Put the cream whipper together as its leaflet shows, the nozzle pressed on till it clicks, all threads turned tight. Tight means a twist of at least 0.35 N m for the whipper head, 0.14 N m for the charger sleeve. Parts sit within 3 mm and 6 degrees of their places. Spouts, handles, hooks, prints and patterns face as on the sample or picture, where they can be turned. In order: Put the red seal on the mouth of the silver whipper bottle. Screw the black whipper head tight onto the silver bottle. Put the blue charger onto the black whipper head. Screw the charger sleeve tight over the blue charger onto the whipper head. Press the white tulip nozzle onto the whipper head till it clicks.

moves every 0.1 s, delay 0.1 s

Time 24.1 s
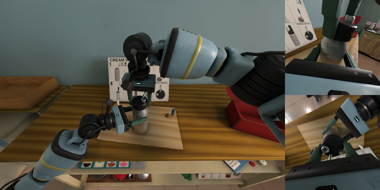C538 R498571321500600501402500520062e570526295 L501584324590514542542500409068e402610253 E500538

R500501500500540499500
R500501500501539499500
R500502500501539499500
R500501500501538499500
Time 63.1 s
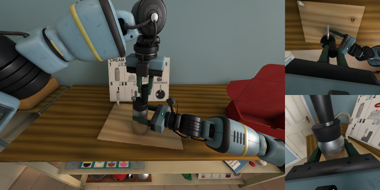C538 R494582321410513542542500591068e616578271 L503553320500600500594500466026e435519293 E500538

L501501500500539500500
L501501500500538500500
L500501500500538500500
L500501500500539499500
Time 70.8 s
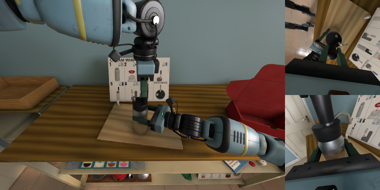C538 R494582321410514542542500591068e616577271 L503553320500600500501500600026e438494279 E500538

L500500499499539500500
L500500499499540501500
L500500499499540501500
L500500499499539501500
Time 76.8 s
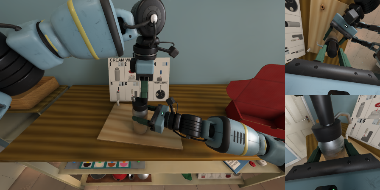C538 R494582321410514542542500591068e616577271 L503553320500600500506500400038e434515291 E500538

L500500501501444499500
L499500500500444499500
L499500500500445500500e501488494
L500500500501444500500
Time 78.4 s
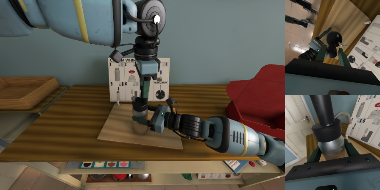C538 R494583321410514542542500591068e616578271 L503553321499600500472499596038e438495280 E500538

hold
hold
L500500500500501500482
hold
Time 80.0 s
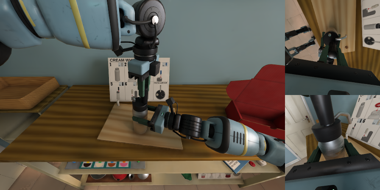C538 R494582321410514542542500591068e616578271 L503553321500600501557499582026e435501284 E500538

L500500500499540501500
L500500500499540501500
L500499499499539501500
L500499499499540501500
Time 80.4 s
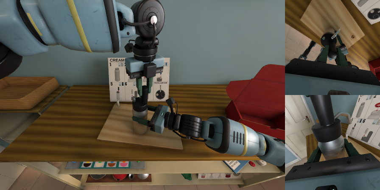C538 R494582321410514542542500591068e616578271 L503553321501600501594498535026e434505287 E500538

L500499500499540501500
L500499500499540501500
L500499499499540501500
L500499499499539500500
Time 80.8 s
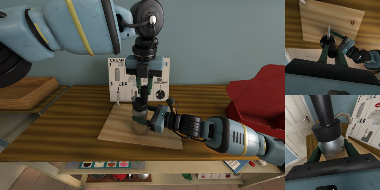C538 R494582321410514542542500591068e616578271 L503553321502600501597498474026e433509289 E500538

L500499500499539500500
L500499500499540500500
L500499499499538500500
L500499499500529500500
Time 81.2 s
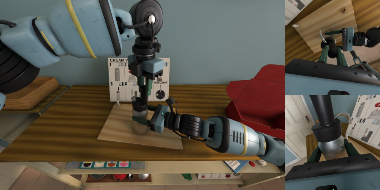C538 R494582321410514542542500591068e616578271 L503553321503600499565498424026e433513291 E500538

L500499500500518500500
L500499500499513500500
L500499500499513500500
L500499500500513500500
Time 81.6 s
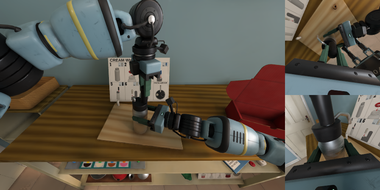C538 R494582321410514542542500591068e616578271 L503554321503600499541498409026e433515291 E500538

L500499500500513500500
L500499500499513500500
L500499500499513500500
L500499499499513500500
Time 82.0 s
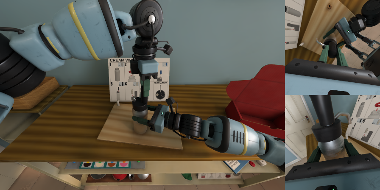C538 R494582321410514542542500591068e616577272 L503554321503600498521497402026e434517292 E500538

L500499499499513499500
L500499499499513499500
L500499500499513500500
L500499500499513500500
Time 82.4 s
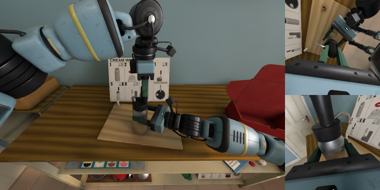C538 R494582321410514542542500591068e616577272 L503554321503600498501498400026e434518292 E500538

L500499500500512499500
L499499500500512499500
L500499500499516500500
L500499500499527500500
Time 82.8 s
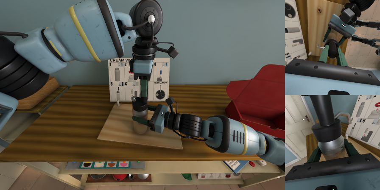C538 R494582321410515542542500591068e616577272 L503554321503600497481498402026e434519293 E500538

L500498500499536500500
L499498500499532500500
L499498500499521500500
L500498500500514500500
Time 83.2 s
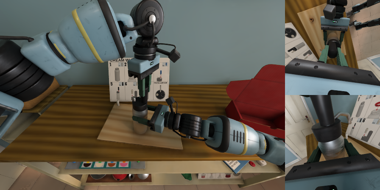C538 R494582321410515542542501591068e616577272 L503554321501600496440498420026e435521293 E500538

L500498500500513500500
L500498500500513500500
L500498500500513500500
L500498500500513500500
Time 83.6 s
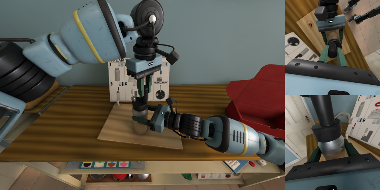C538 R494582321410514542542501591068e616577272 L503554321501600496425498434026e435521294 E500538

L500498500499513500500
L500498500499521500500
L500498499499532500500
L499498499499538500500
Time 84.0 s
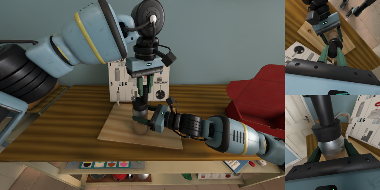C538 R494582321410514542542501591068e616577272 L503554321500600496409499459026e436522294 E500538

L499498499499539500500
L499498500499540500500
L500498500499540500500
L500498500499540501500
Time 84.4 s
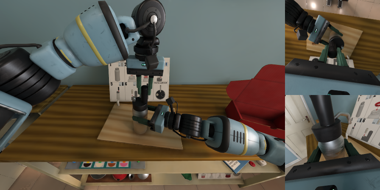C538 R494582321410514542542501591068e616577271 L503554321499600497402500518026e437524294 E500538

L500498500500540501500
L500498500500539500500
L500498500500539500500
L500498500500534500500
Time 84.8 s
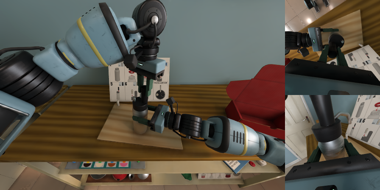C538 R494582321410514542542501591068e616578271 L503554321498600498429500570026e437526295 E500538

L500498500500518501500
L500498500500505501500
hold
hold
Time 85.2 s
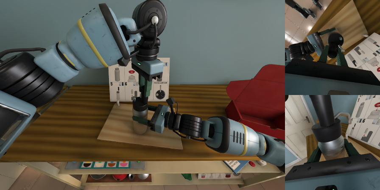C538 R494582321410513542542501591068e616578271 L503554321498600499448500585026e437526295 E500538

L500498500500500501513
hold
hold
hold
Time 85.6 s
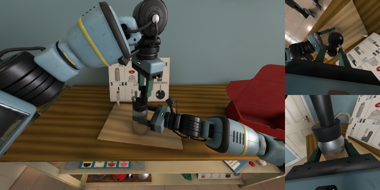C538 R494583321410514542542500591068e616578271 L503553321497600499448500585039e438526295 E500538

L500501500500497500500
L500500500500491500500e498493498
L500500500500481500500e494481494
L499500500501467500500e492470490
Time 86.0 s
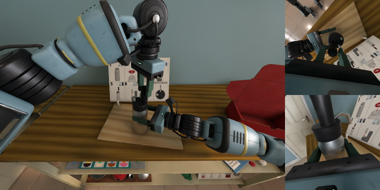C538 R494582321410514542542500591068e616577271 L503553321497600499439499580039e438524295 E500538

L499501500502457499500e492475491
L499501500502454499500
L499501500501453499500
L500500500501453499500
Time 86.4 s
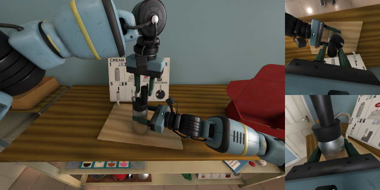C538 R494582321410514542542500591068e616578271 L503553321498600499404499527039e435515291 E500538

L500500499501453500500
L499501499501453500500e498491496
L500501500502453499500
L500500500501454499500
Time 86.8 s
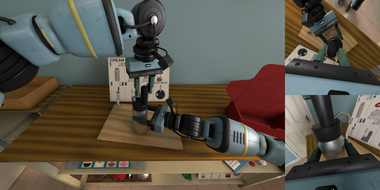C538 R494582321410514542542500591068e616578271 L502554320499600500410499457039e434512290 E500538

L500500500500461500500
L499500501500479500500
L500500500501494500500
L500500500
